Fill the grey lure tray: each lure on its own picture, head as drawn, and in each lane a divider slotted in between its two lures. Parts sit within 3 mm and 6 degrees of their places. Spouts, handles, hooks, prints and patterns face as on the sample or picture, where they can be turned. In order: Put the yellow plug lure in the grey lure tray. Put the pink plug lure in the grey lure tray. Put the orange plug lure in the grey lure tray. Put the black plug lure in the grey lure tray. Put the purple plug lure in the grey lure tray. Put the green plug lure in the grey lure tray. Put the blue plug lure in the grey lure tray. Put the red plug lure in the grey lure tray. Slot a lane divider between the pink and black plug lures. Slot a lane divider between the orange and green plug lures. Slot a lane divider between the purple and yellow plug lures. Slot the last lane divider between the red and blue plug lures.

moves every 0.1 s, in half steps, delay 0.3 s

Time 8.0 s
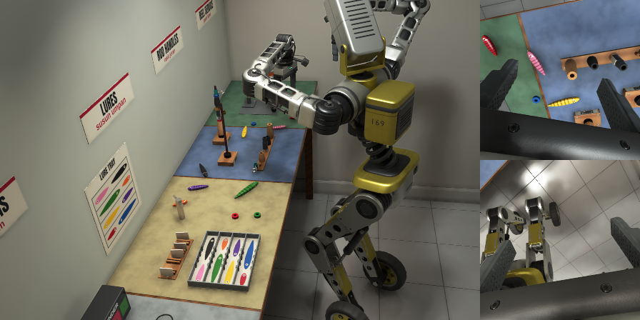C533 R587682717500600500562500578110e658639715 L523708691500600500446500416070e493665627

L425544512500412500500
L425546512500410500500
L425550512500410500500
L429554513502410501500
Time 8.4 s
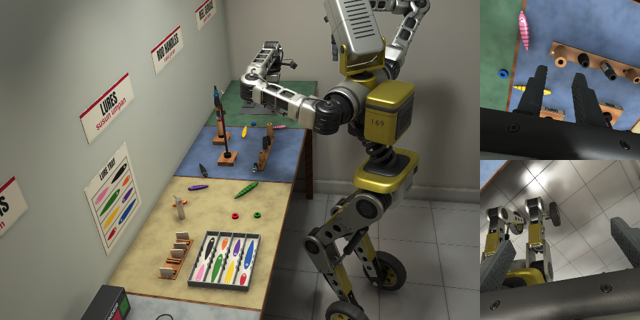C533 R586682717500600500562500578110e658639715 L509717694500600500501500400030e490669625

L433556512501410503500
L438562512499410502500
L443566509500410500500
L453574508500414500500
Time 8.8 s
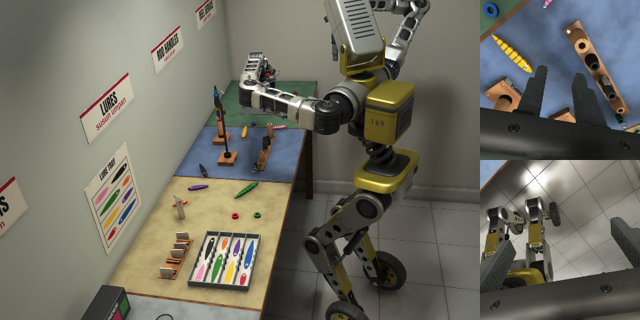C533 R586682717500600500562500578110e658639715 L493728697500600500563500423030e489675625

L464576508502422501500
L480562504501446503500
L491542501499472502500
L497520501500490500500
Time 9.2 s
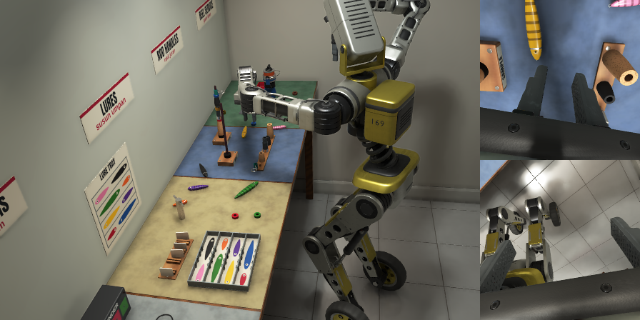C533 R586682717500600500562500578110e658639715 L483743698501600500597499475030e491683627

L500508500
hold
hold
L496502501501500504500
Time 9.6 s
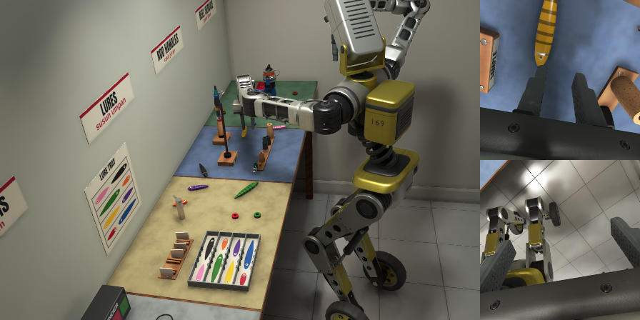C533 R586682717500600500562500578110e658639715 L482749699500600500599500488030e492686628

L491506501501500509500
L487512502503500516500
L482516503504502522500
L480520504503502524500
